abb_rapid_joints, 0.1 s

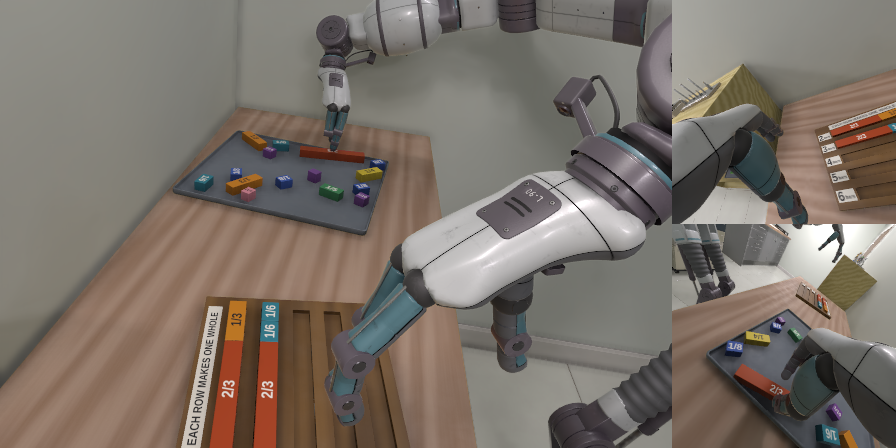R joints 93 79 -90 63 134 -79 -110, 566 -707 55, 1 1 -100, 13 99 1, 15, tips 21 33 153, 23 83 155, 9 54 92. L joints 83 57 -51 128 48 -96 66, 650 233 262, 0 0 -100, -98 -18 0, 119, tips 22 14 152, 30 -130 154, 6 -130 154. Torso joints 468. Base. Camera 799 489 543, -19 -84 -51, -98 15 13
T_ROB_R: MoveAbsJ [93.1,78.9,-89.7,63.4,133.8,-79.3,-109.9], vmax, fine, tool0;
T_ROB_R: g_MoveTo 15.4;
T_ROB_R: Set_thumb [21.4,32.8,153.4];
T_ROB_R: Set_index [22.9,83.4,154.5];
T_ROB_R: Set_middle [8.6,53.8,92.3];
T_ROB_L: MoveAbsJ [82.8,56.7,-51.0,128.0,48.0,-96.4,66.4], vmax, fine, tool0;
T_ROB_L: g_MoveTo 119.0;
T_ROB_L: Set_thumb [21.6,13.6,151.9];
T_ROB_L: Set_index [29.9,-129.6,153.6];
T_ROB_L: Set_middle [5.8,-130.2,154.5];
Set_torso [467.6];
Set_base [0.0,0.0,0.0];

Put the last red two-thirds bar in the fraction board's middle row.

T_ROB_R: MoveAbsJ [93.2,78.9,-89.8,63.7,133.2,-79.2,-109.4], vmax, fine, tool0;
T_ROB_R: g_MoveTo 15.2;
T_ROB_R: Set_thumb [21.3,32.9,153.4];
T_ROB_R: Set_index [22.8,83.0,154.5];
T_ROB_R: Set_middle [8.5,53.9,91.7];
